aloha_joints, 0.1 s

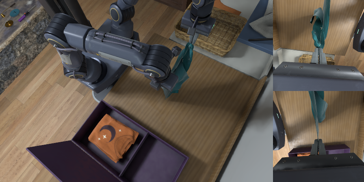R joints -40 33 -32 66 4 88 -78, 506 -93 315, 0 13 -99, 100 0 0, 2. L joints -6 30 22 65 -28 96 -60, 507 145 325, 0 -2 -100, -100 -6 0, 2. Torso joints 461. Base. Camera 645 -331 944, -31 24 -92, 81 57 -13
[-0.112, 0.515, 0.393, 1.136, -0.491, 1.671, -1.051, 0.02, -0.702, 0.568, -0.555, 1.160, 0.077, 1.531, -1.359, 0.02, 0.461, 0.000, 0.000, 0.000]

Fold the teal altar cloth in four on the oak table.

[-0.108, 0.520, 0.400, 1.142, -0.500, 1.670, -1.098, 0.02, -0.718, 0.584, -0.560, 1.123, 0.046, 1.562, -1.351, 0.00, 0.461, 0.000, 0.000, 0.000]
